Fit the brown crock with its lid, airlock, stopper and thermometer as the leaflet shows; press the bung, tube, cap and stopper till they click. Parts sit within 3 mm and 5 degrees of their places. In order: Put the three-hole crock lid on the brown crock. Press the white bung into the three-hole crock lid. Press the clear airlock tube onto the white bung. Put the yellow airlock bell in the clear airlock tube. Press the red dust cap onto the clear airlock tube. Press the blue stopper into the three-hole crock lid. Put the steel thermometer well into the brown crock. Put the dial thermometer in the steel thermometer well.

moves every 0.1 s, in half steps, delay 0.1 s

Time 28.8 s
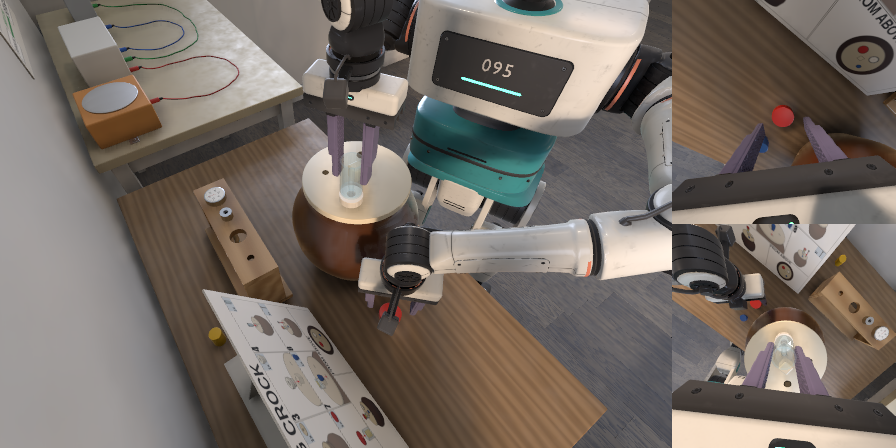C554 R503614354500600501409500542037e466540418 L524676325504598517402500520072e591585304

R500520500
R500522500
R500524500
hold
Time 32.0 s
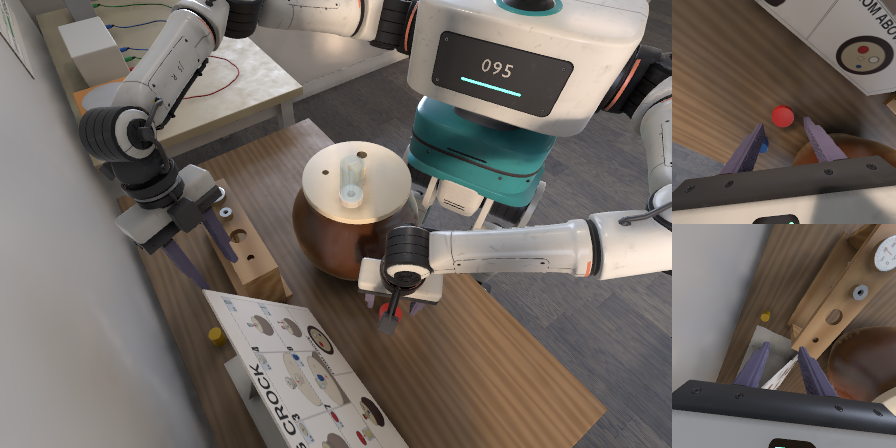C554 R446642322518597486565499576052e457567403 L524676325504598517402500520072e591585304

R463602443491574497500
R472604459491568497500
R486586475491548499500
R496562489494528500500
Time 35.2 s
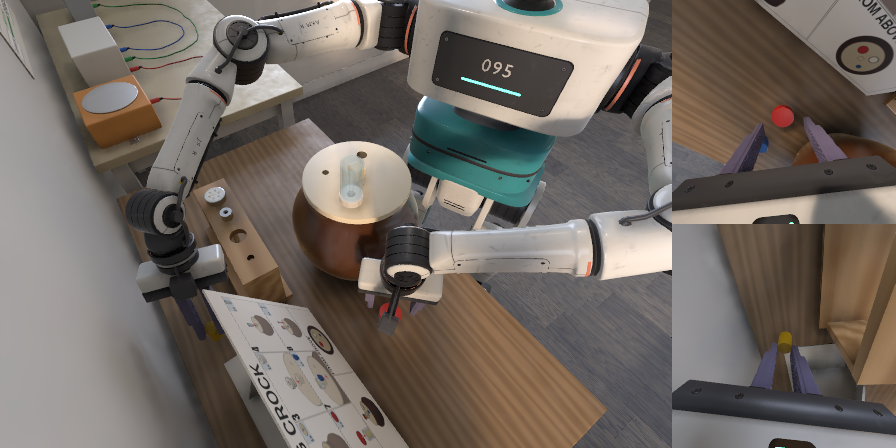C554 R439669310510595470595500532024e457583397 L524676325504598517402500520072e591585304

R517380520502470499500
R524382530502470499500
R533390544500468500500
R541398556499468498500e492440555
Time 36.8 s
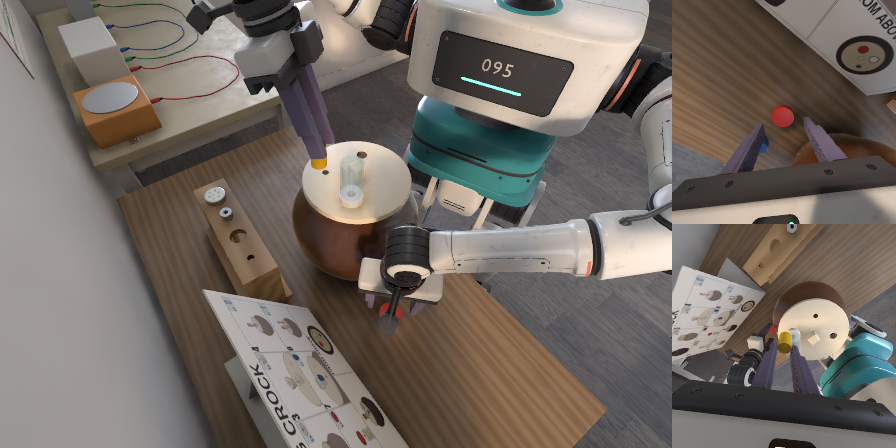C554 R495595351528595490530501595024e458547430 L524676325504598517402500520072e591585304

R554498512501484497500
R525518505499492498500
R509518501
hold
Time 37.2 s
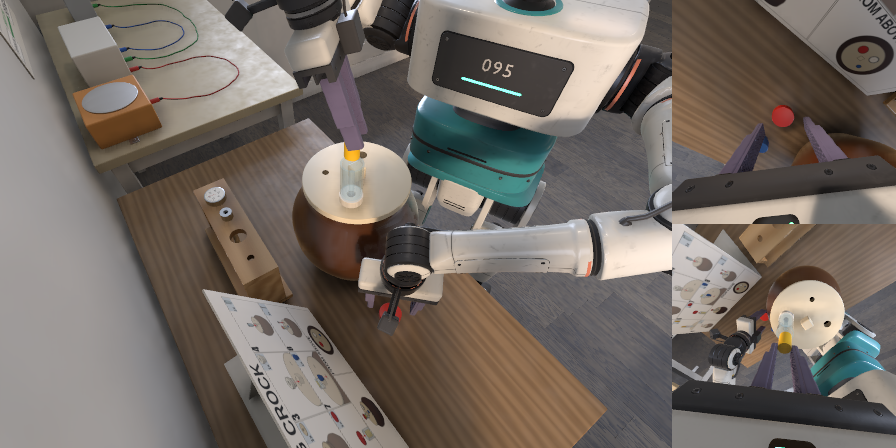C554 R505596354530595493520500598024e460544428 L524676325504598517402500520072e591585304

hold
hold
R497506497
R497514497
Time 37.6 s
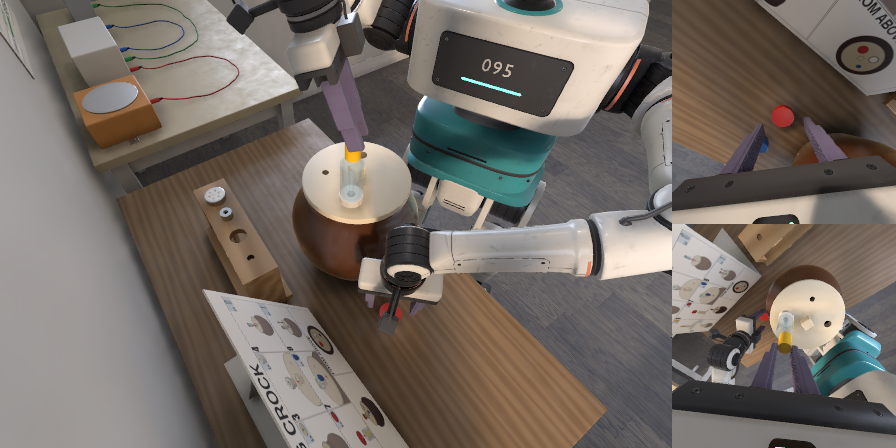C554 R505596354530595493520501598024e460545428 L524676325504598517402500520072e591585304

R499520498
R500524500 L500504500
R500528500 L500520500
R499528498 L503536501
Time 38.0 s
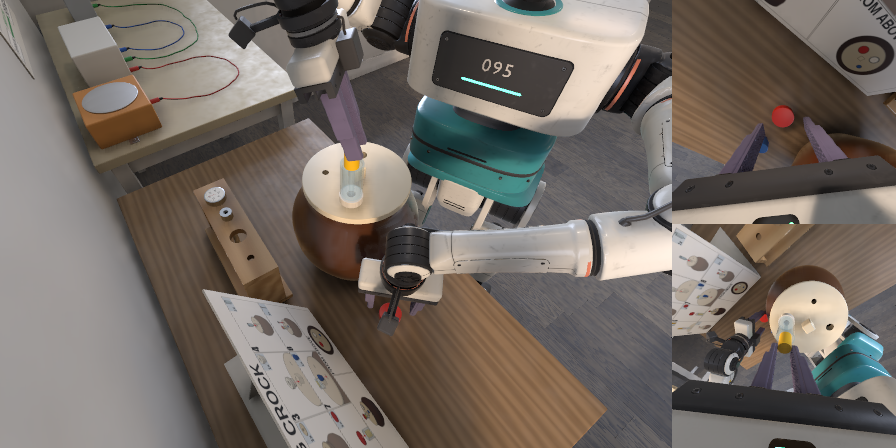C554 R505601353530595493520500598024e459546428 L524677325504598517402500520072e591585304

R499526498 L503542501
R500522500 L500538500
R501514502 L500522500
hold
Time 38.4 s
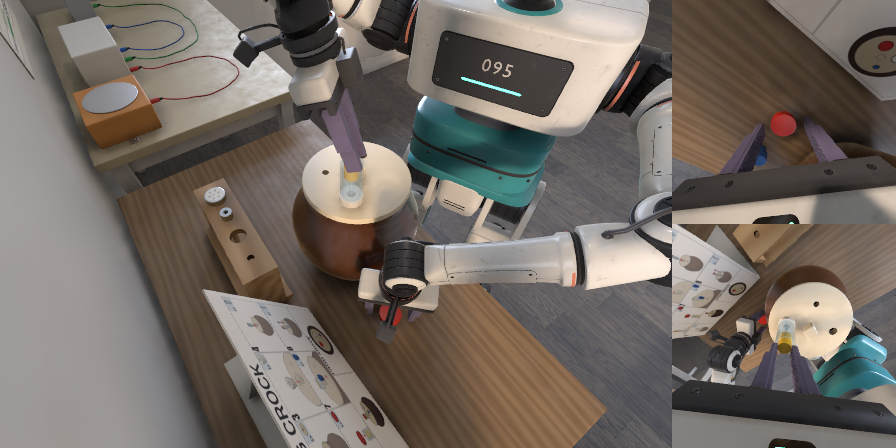C554 R505606353530595493520501598024e458548428 L524685325504598518402501520072e590590304

L500500500
R500502500502500499515 L500500500500500500460
L500500500500500500460
L500500500500500500460
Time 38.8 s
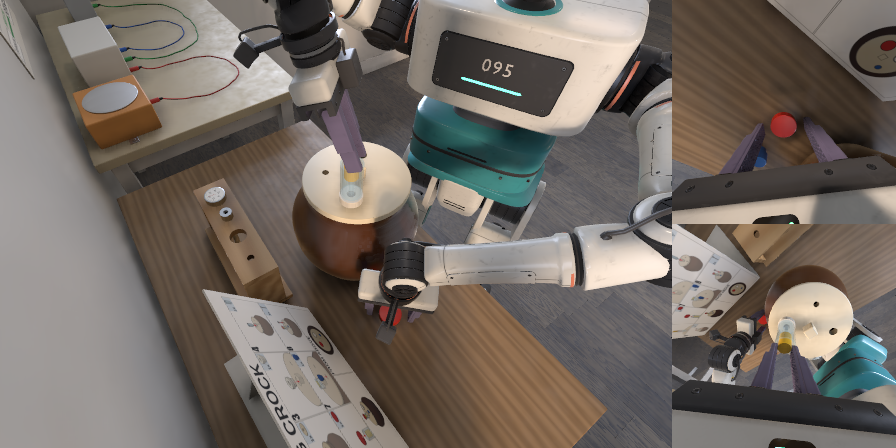C554 R505606353530595493520500598024e458548428 L524685325504598517402500520072e590590304

hold
L500500500500500500460
L500500500500500500460
L500500500500500500490
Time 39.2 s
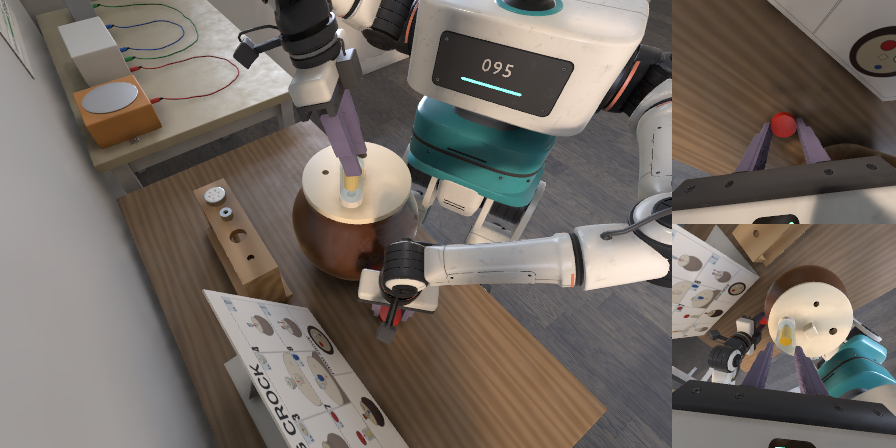C554 R505606353530595494520500598038e458548427 L524685325504598517402500520045e590590304

L500500500500500500490
L500500500500500500490
hold
hold
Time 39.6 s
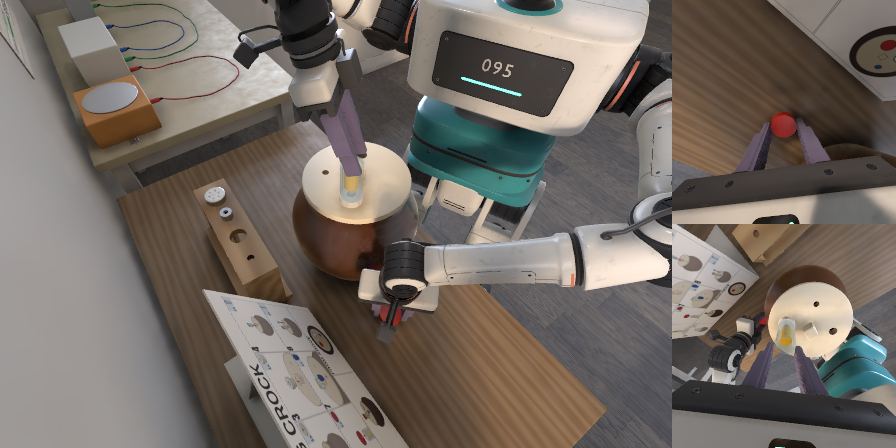C554 R505606353530595494520500598038e458548427 L524685325504598517402500520045e590590304

hold
hold
hold
R496484501501500502511 L500470500500496500500
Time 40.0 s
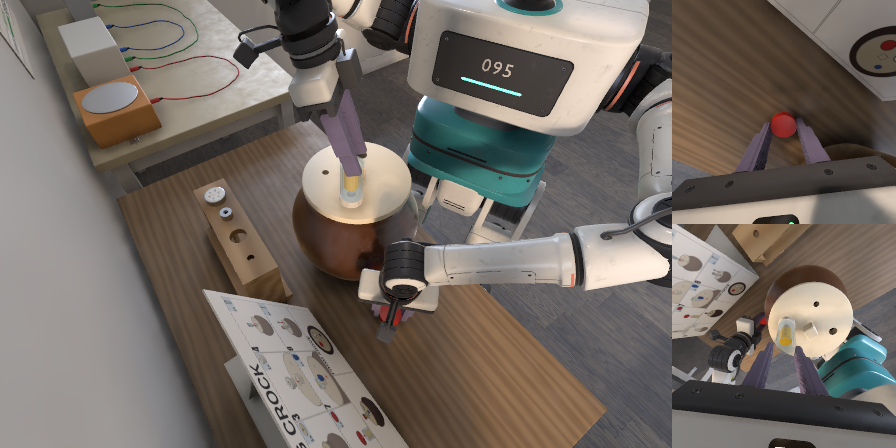C554 R505606353530595494520500598038e458548427 L524685325504598517402500520045e590590304

R488470502 L498434501501488502500e511456494
R464478505501504504500 L498402501501482502500e517438494
R434500511502508508500 L497384503500476500500e520434498
R408522513502510512500 L496376506499472498500e520428504
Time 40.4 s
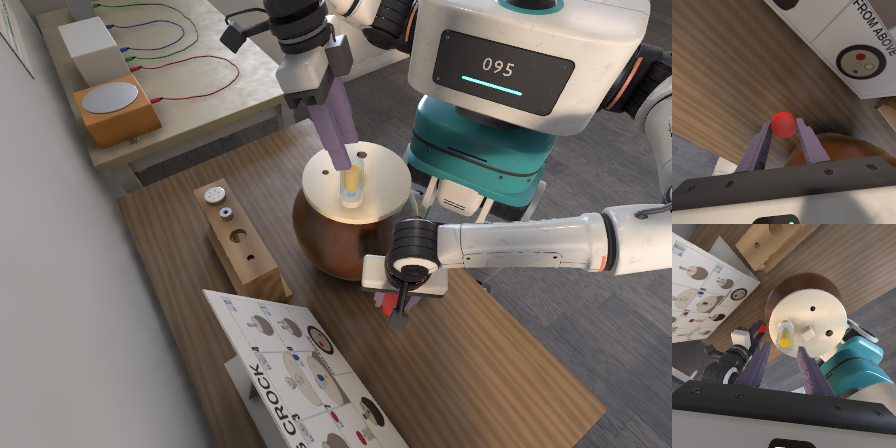C554 R500602354528596494522500597049e458547428 L524669325501598517400499510045e593582303

R395534515502512514500e486518530 L494372508502472499500
R390544517504512513500e486520528 L491374511502474499500
R389550515504512513500e486522523 L490376514501474497500
R392554516505514515500 L487378519499472498500
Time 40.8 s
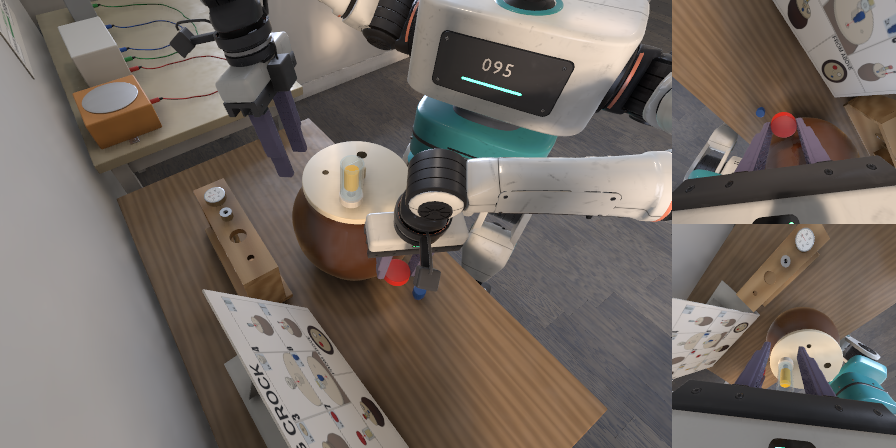C554 R477610357519598494531500595049e455552435 L522641327497598517401499488045e597566305

R394556517505514515500 L483378524500472500500
R398560516505512515500 L475380533500472500500
R402566515507512515500e484538503 L466388545502472499500
R412574514507512515500 L455408563500474500500
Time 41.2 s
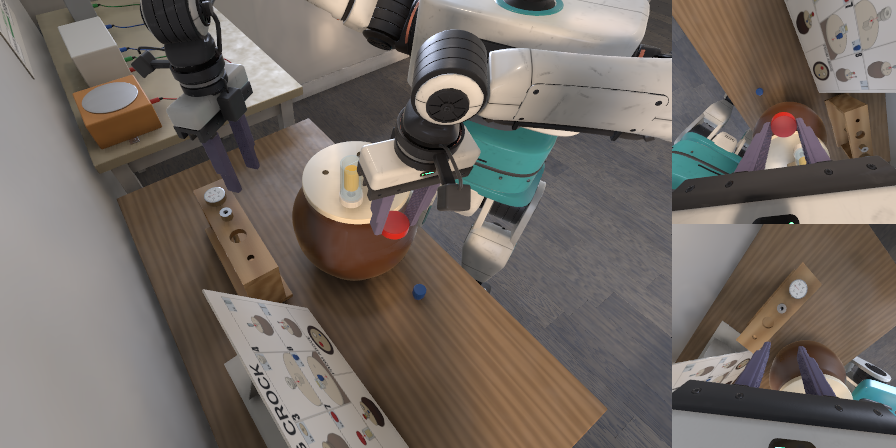C554 R454623361508600497540500592049e452558438 L517614333494599516406500467045e597553311

R428580511504512513500 L447428578500474500500
R458570505503508510500 L445448583500476500500e449464565
R486554502502504506500e491530497 L449470575501478502500
R497528499e492526501 L465500549501484502500
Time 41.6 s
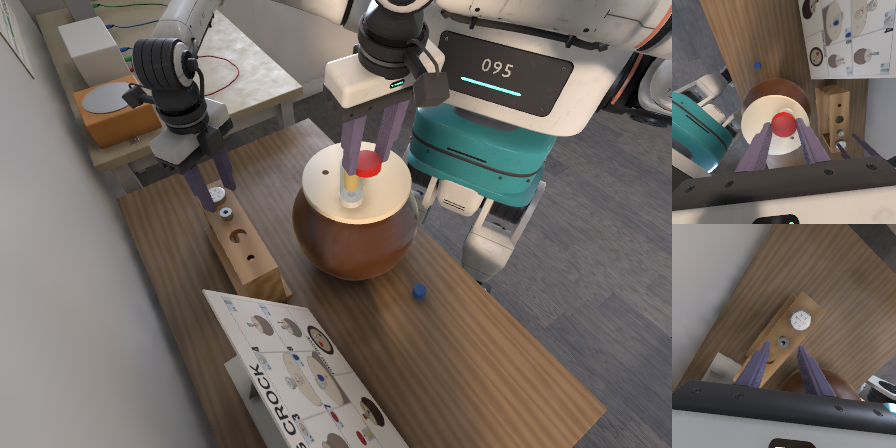C554 R441639363501600501546499589049e450565437 L506600350492599515414500450045e586544324

R500510500 L484522522501492502500
R501500497 L494522506
hold
hold
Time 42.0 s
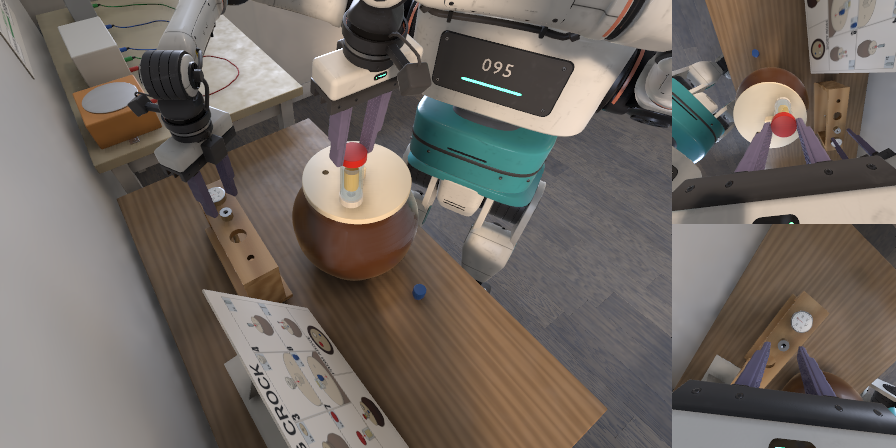C554 R441641363500600501547500588049e448568437 L503603355490598514417500445045e582543328

hold
L502504499
L501510497
L501512497
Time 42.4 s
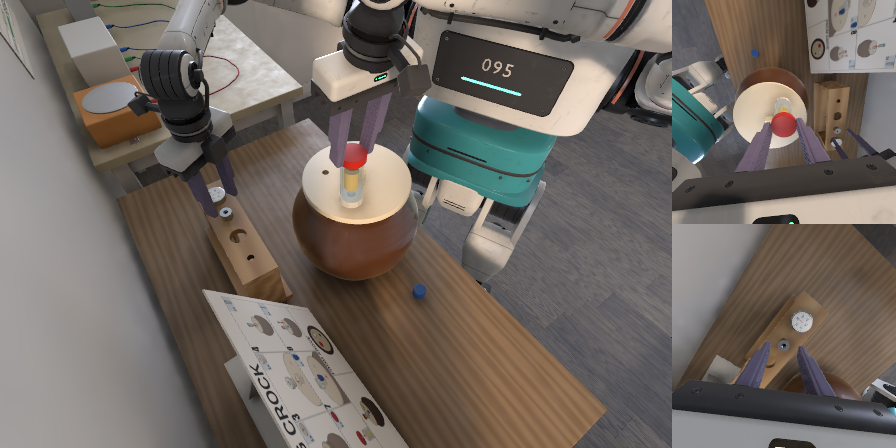C554 R441641363500600500547500588049e449568437 L503604355490598514417499445045e582543328

L500512500
L500512500
L500510500
L500506500
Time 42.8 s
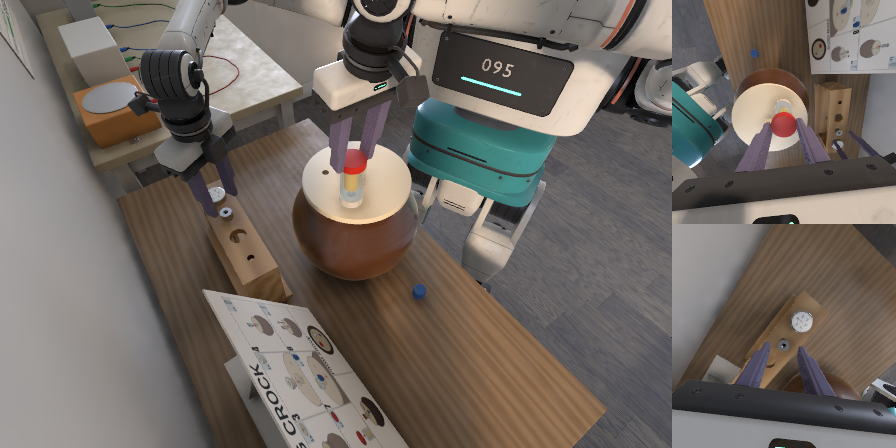C554 R441641363500600500547500588049e449568437 L503606354490598514416500445045e582544327

hold
hold
hold
L500506500
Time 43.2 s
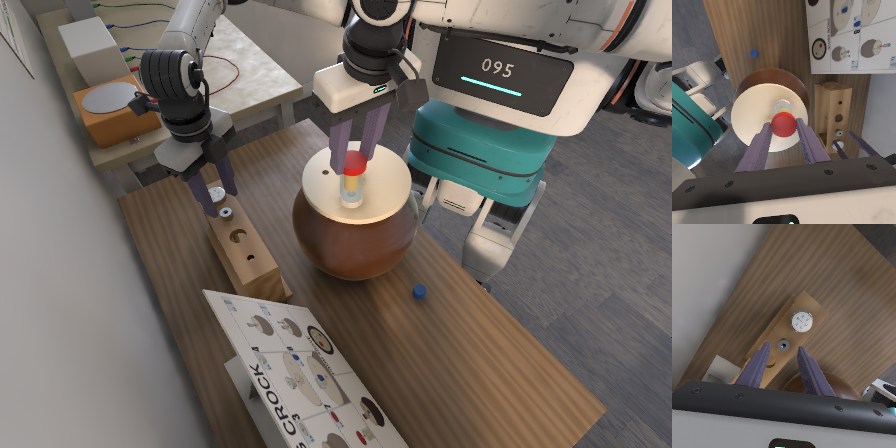C554 R441641363500600500547500588049e449568437 L503607354490598514417500445045e582545326

L500514500
L500516500
L500518500
L500518500
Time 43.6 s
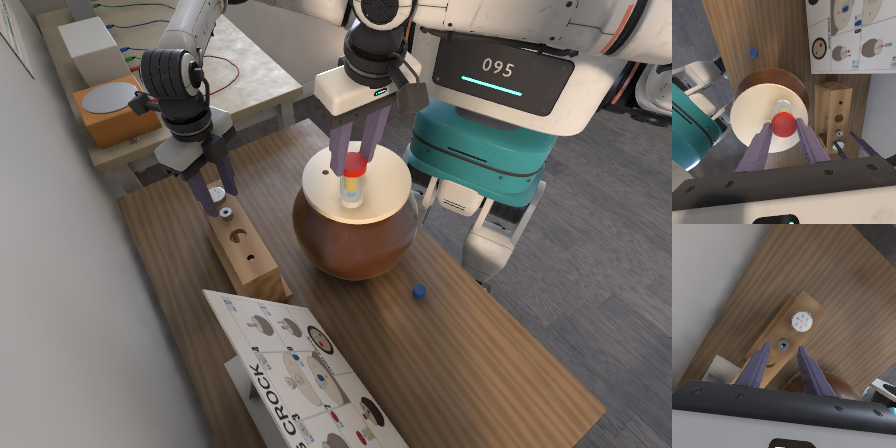C554 R441641363500600500547500588049e449568437 L503608355490598514417499445045e582545326

hold
hold
L500512500
L500508500
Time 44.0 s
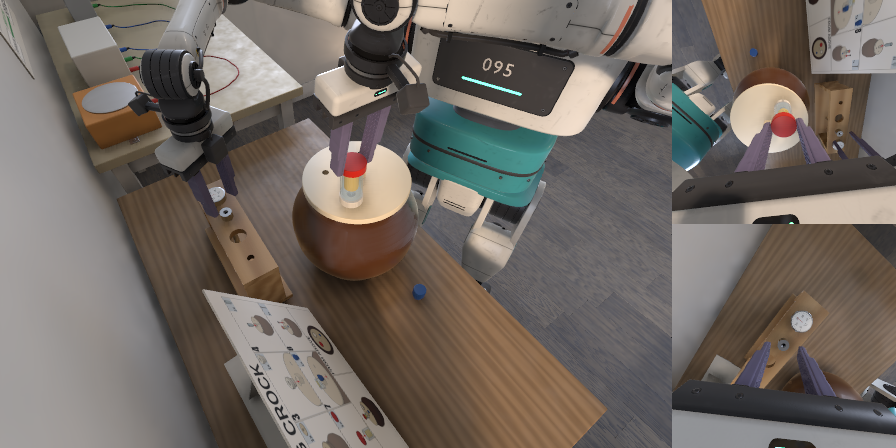C554 R441641363500600500547500588049e448568437 L503608355489598515417499445045e583545326

L500504500
L502500499499500498515
hold
hold
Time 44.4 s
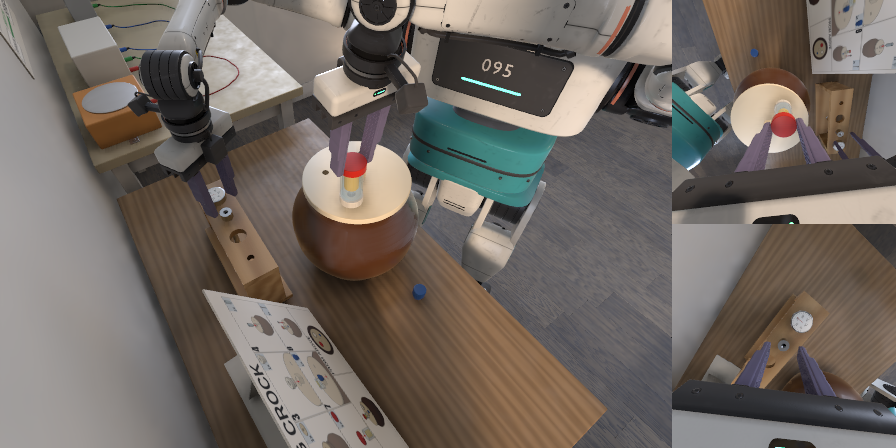C554 R441641363500600500547500588049e449568437 L503608355490598515417500445045e582545326

hold
hold
hold
hold
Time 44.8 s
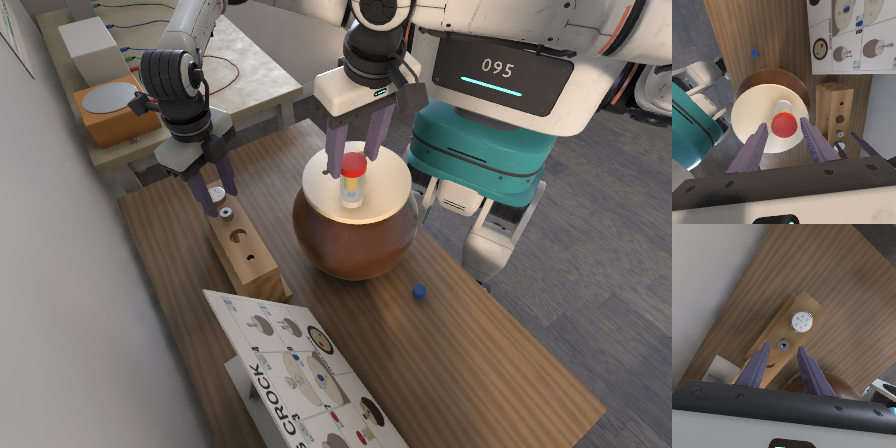C554 R441641363500600500547500588049e449568437 L503608354491599514417500445060e582545326

hold
L502478499500500500493
L507458496500502500500
L531466484500504500500
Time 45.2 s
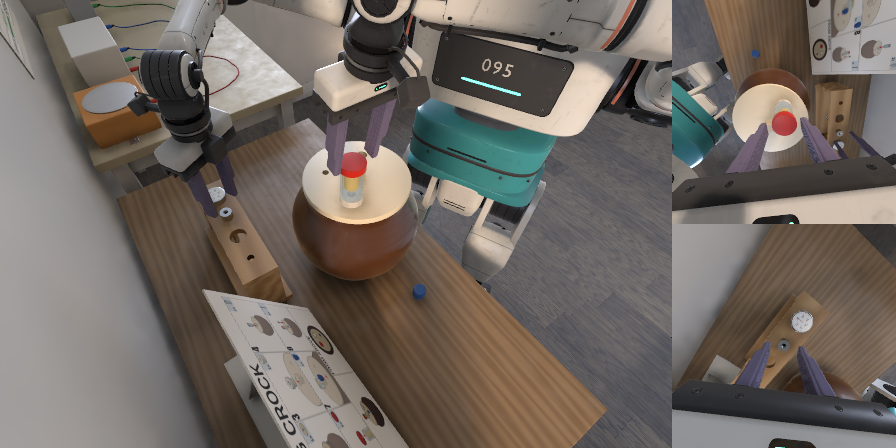C554 R441641363500600500547500588049e449568437 L503605354491599514416500445060e582545326

L559488466500506500500
L582510455500508500500e580496449
L593530449502510499500e591506443
L590554452502510499500
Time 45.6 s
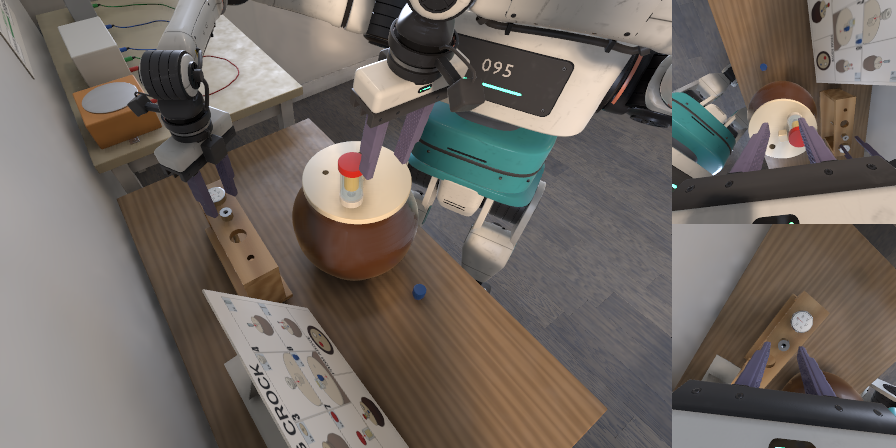C554 R441641363500600500547500588049e449568437 L517604347491598515414499449053e594543320

L579576458499510498500
L559594468499510498500
L543606476499510498500e533542466
L532612483501510497500e516544472
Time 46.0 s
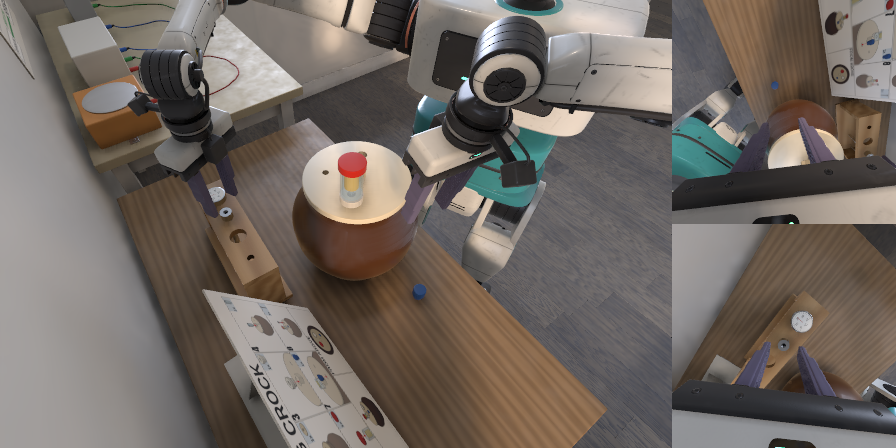C554 R441641363500600500547500588049e449568437 L533621338492598515410499456053e610549309

L524614488500510500500e507548475
L516618491500508500500e495550478
L513618494500508500500
L510616497500510500500
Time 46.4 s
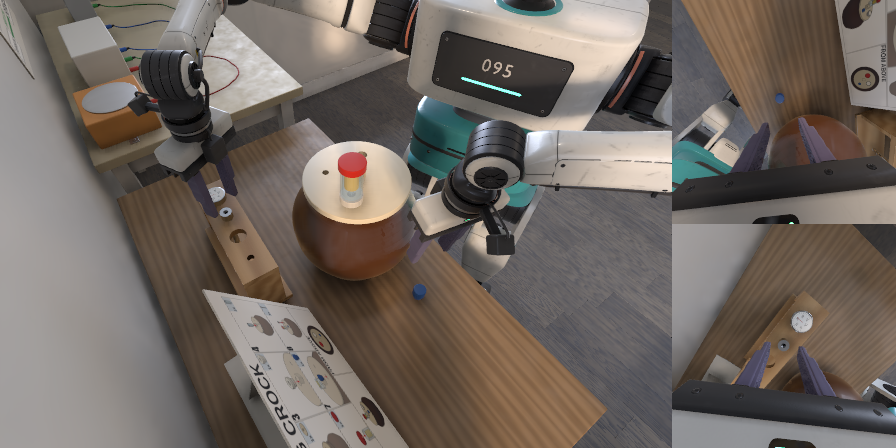C554 R441641363500600500547500588049e449568437 L537647336493598516407500463053e612560303

L506608498500510500500
L501586497
L500560500498502501500
L500530500e488506502
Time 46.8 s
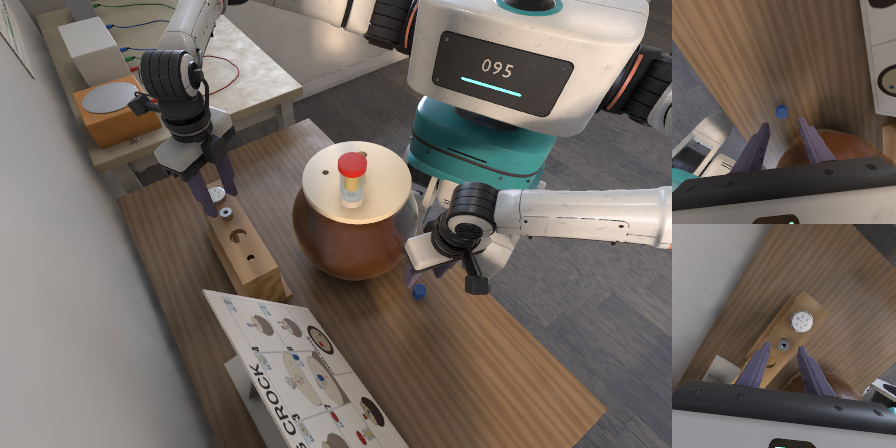C554 R441641363500600500547500588049e449568437 L539668335494598517405500468053e608572300

hold
hold
L500500500
L500504500
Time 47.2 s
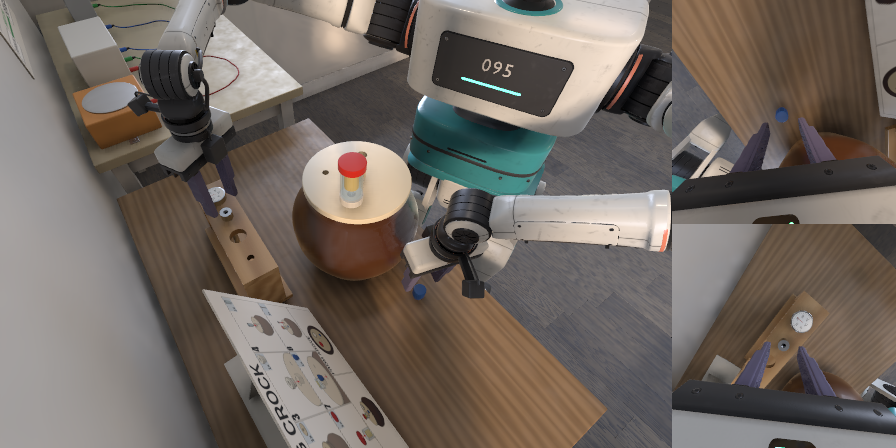C554 R441641363500600500547500588049e449568437 L539671335494598516405500468053e606572300

L503520501
L504538501
L503544501
L500540500
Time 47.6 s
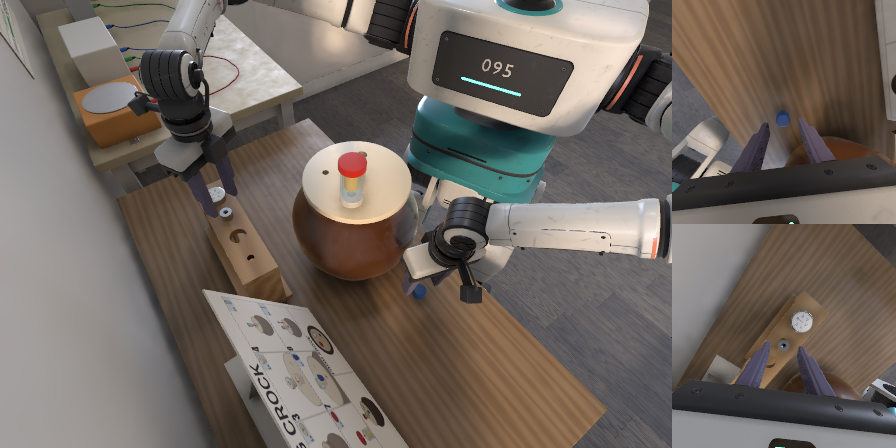C554 R441641363500600500547500588049e449568437 L539676336494598516405500468053e605575300

L500524500
hold
hold
L502500499500500500460
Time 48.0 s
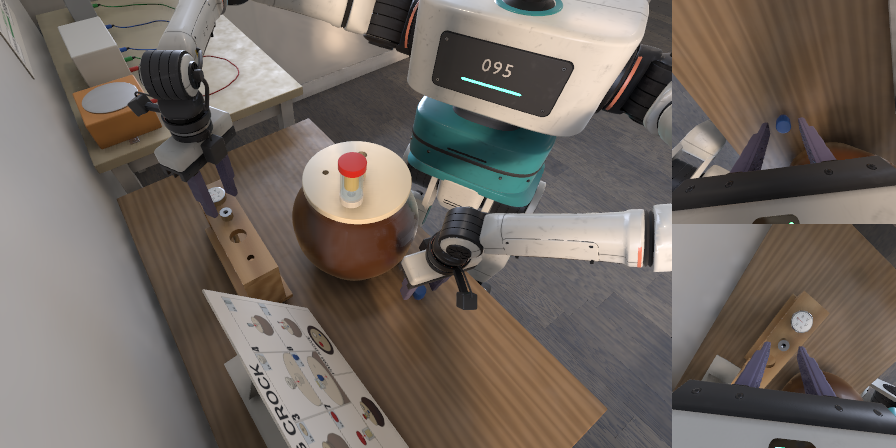C554 R441641363500600500547500588049e449568437 L539680336494598516405500468053e604578300

L500500500500500500460
L500500500500500500460
hold
hold
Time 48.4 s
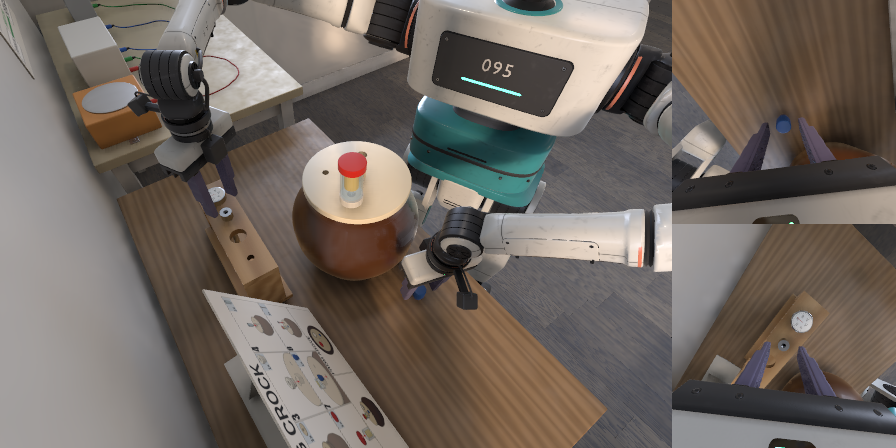C554 R441641363500600500547500588049e449568437 L539680336494598516405500468043e604578300

L500500500500500500468
hold
hold
hold
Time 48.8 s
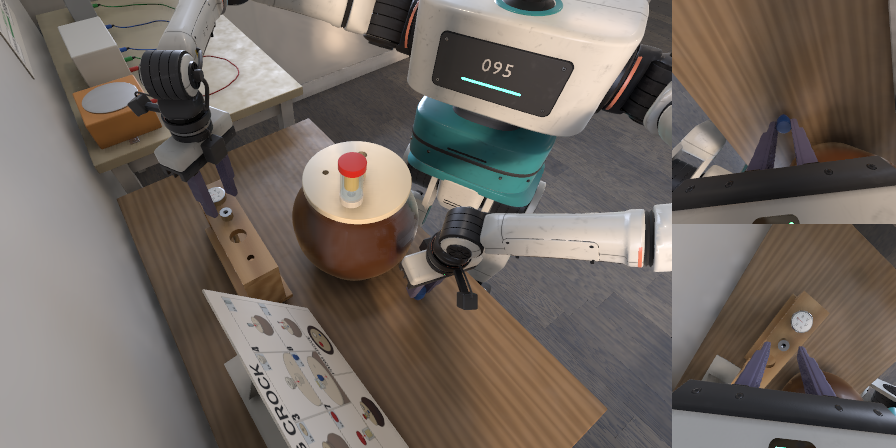C554 R441641363500600500547500588049e449568437 L539681336494598516405500468025e604578300

hold
L500472500500498500500
L500440500500494500500
L498410501500490500500
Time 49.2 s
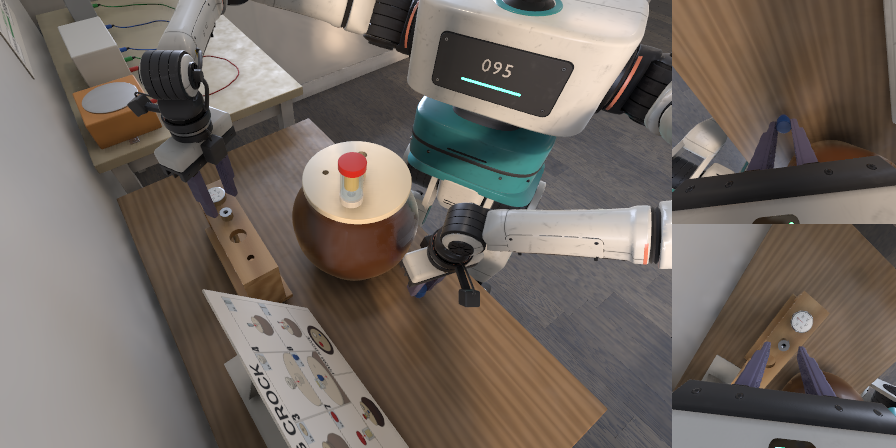C554 R441641363500600500547500588049e449568437 L539676336494598516406499467025e605577300

L497394503501486497500e520438510
L496384506501484497500
L493382511500484500500
L490384516500484500500
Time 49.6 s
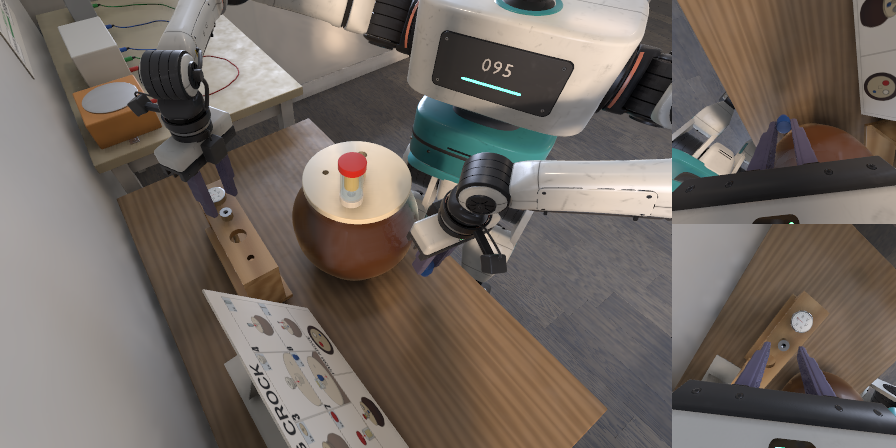C554 R441641363500600500547500588049e449568437 L538653337492598515410500457025e610564301

L487384519502484499500
L481386527502486499500e497444528
L476392537500486500500e484440537
L466402551500484500500e471446541
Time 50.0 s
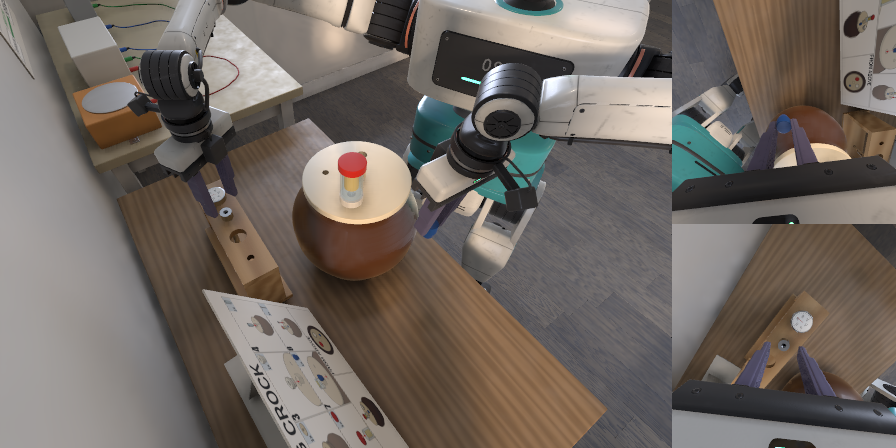C554 R441641363500600500547500588049e449568437 L535627342490598515416500446025e612552306

L458416566502484499500e456452546
L449444582502484499500
L440472593500484500500
L437496598500484500500
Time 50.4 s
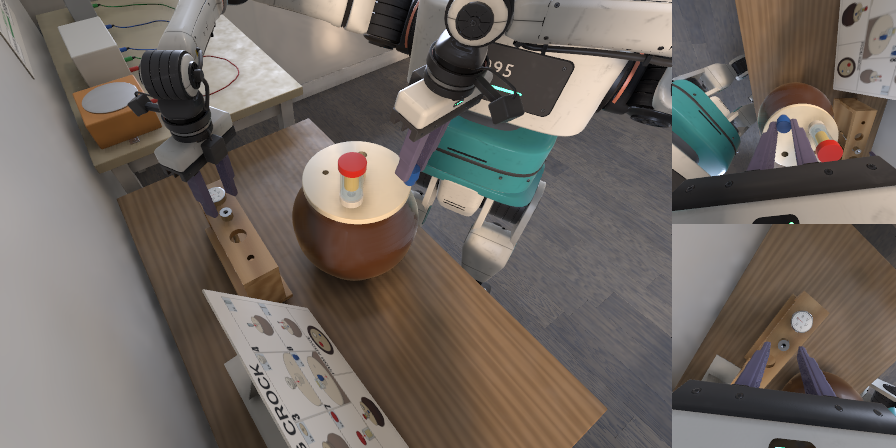C554 R441641363500600500547500588049e449568437 L525612357490599514423501436025e603541316

L435508599501484502500
L440518593501484502500e431490566
L448526580501486502500e440494561
L466534551501492504500
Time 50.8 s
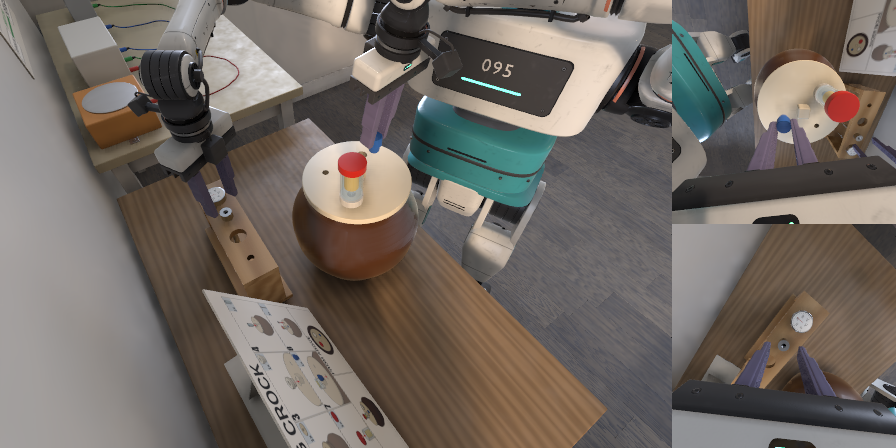C554 R441641363500600500547500588049e449568437 L512614378489599512431501428025e586538331

L482534523501496504500
L496522506
L500508500
hold
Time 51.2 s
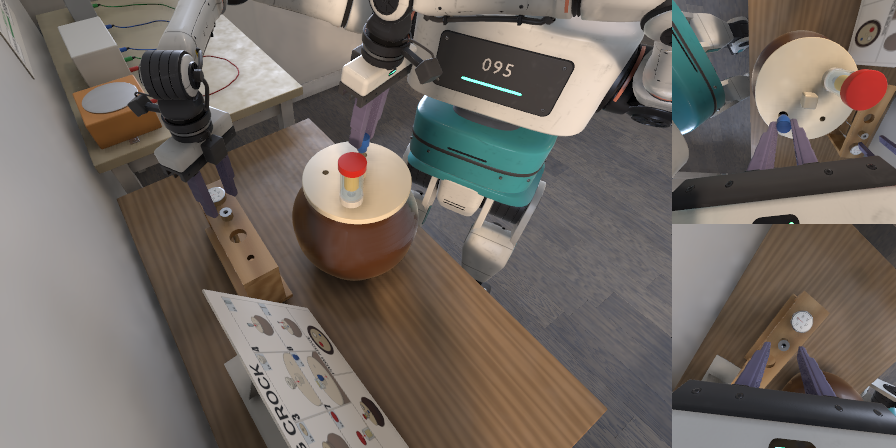C554 R441641363500600500547500588049e449568437 L509620383487598512433500426025e580539336

hold
L500504500
L498510501
L498514501
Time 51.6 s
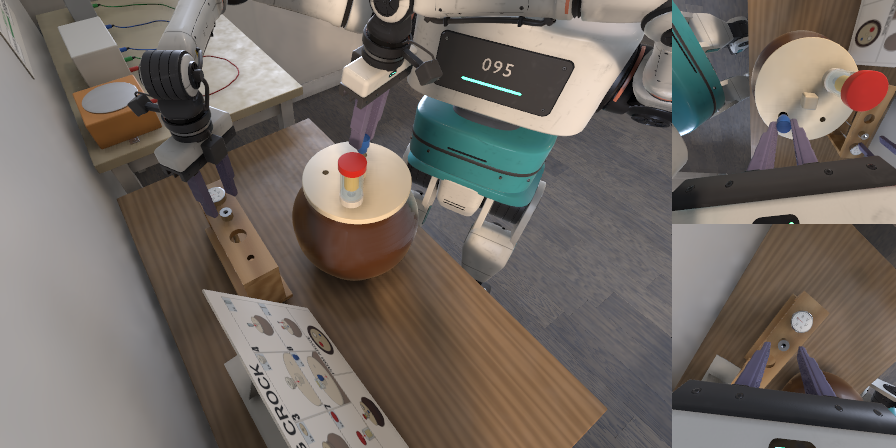C554 R441641363500600500547500588049e448568437 L509620383487598512433500426025e580539336

L500512500
L500512500
L500510500
L500506500
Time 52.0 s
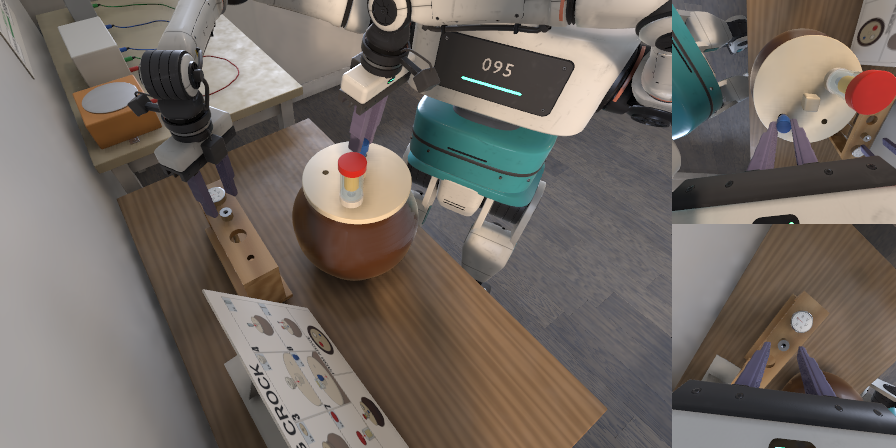C554 R441641363500600500547500588049e448568437 L508623383487598512433500426025e579540335

hold
hold
L500500500
L500502500
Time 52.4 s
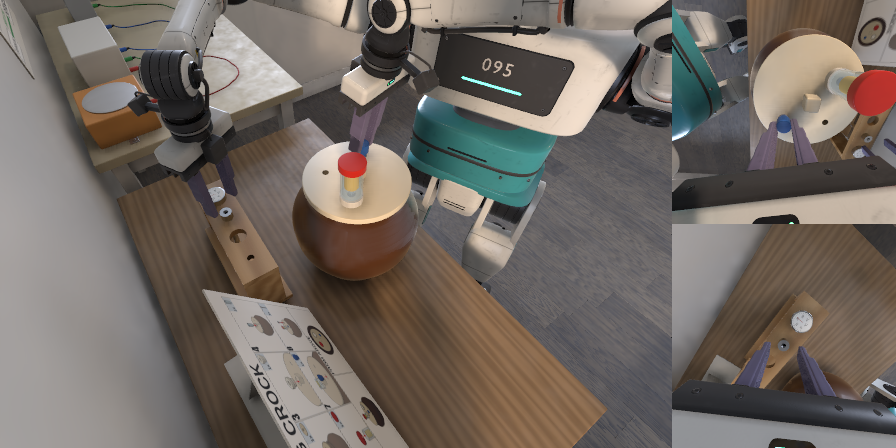C554 R441641363500600500547500588049e449568437 L508624383487598512433500426025e579540335

L500508500
L500514500
L500518500
L500520500
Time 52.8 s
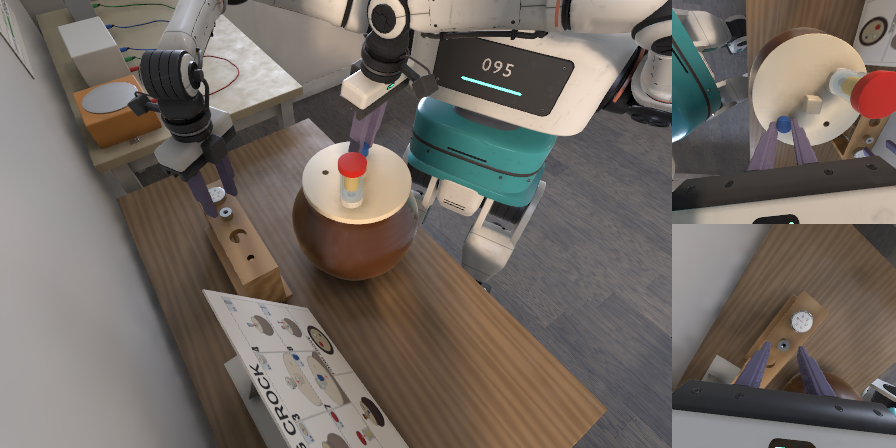C554 R441641363500600500547500588049e448568437 L508626383487598512433500426025e578540335

L500518500
L500524500
L500526500
hold
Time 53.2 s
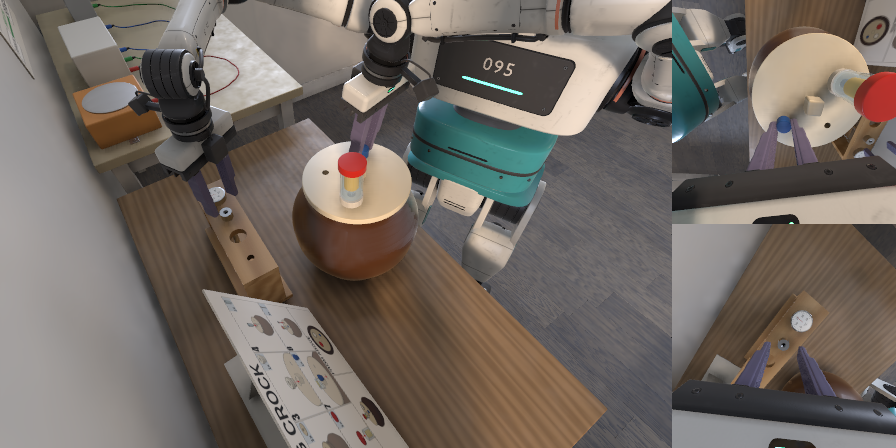C554 R441641363500600500547500588049e449568437 L509627383486598512433500425025e578541335

hold
R497520499 L500518500
R497540499 L500512500
R498546501 L500506500
